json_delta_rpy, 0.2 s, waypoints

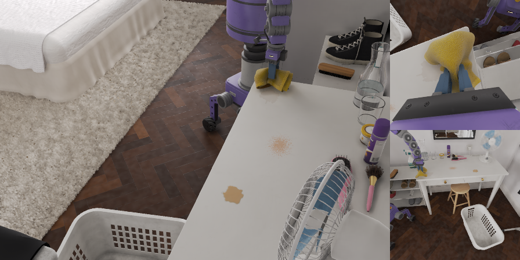R 449 -375 818, 0 -1 -100, -37 93 -1, 20. Base. Camera 1352 -1473 1678, -62 46 -64, 63 78 -4

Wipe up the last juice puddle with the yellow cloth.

{"arm": {"position": {"x": 1.4, "y": 19.1, "z": 24.3}, "rotation": {"roll": 0.4, "pitch": 0.4, "yaw": -9.5}, "grip": 0.12}, "base": {"forward": 0.1, "left": 0.0, "turn_left": 0.0}}
